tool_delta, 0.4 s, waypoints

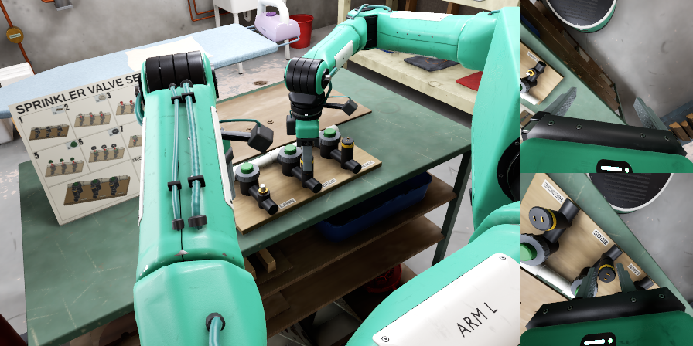R 67 535 742, 0 100 0, -8 0 -100, 39. L -107 389 411, 0 100 0, -39 0 -92, 110. Base. Camera 629, -5 61 79, 100 8 0

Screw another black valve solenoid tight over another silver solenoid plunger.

R501500500500499498482 L500500500500500500500 B500500499
